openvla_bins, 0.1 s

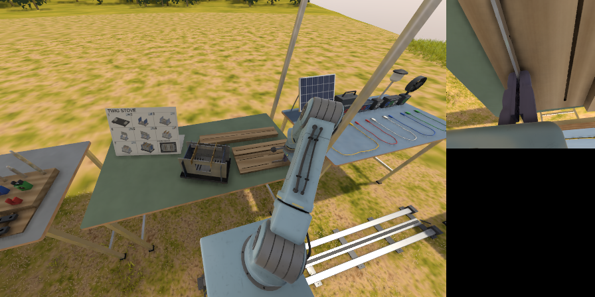R 382 65 919, 0 69 72, -21 -71 68, 2. Base. Camera 742, 0 -69 -72

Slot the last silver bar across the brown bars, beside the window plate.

128 124 123 128 128 128 0 128 128 128
